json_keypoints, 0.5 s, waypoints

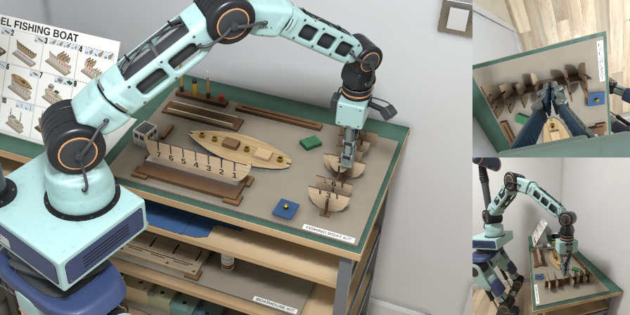R 568 -284 909, 1 0 -100, -95 -32 -1, 3. Camera -630 -931 2017, 60 49 -64, 64 -77 0
{"arm": {"points": [567.3, -284.0, 1029.2, 578.6, -280.1, 909.3, 557.2, -287.3, 909.1]}}

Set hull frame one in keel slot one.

{"arm": {"points": [509.7, -202.4, 1065.4, 515.7, -194.6, 945.4, 503.5, -210.4, 945.4]}}
